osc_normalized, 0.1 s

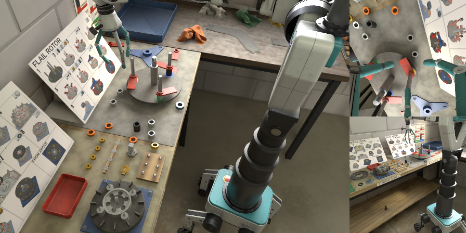R 648 -2 988, -12 -5 -99, 80 -60 -7, 79, tips 0 -42 200, 42 24 200, -41 24 200. Base. Camera 112 736 1624, 24 -64 -73, -91 -41 5

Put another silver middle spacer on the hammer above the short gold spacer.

[0.016, 0.008, -0.150, 0.007, 0.005, 0.097, 0.33, 0.000, 0.026, 0.000, -0.020, -0.009, 0.000, 0.020, -0.012, 0.000, 0.000, 0.000, 0.000]
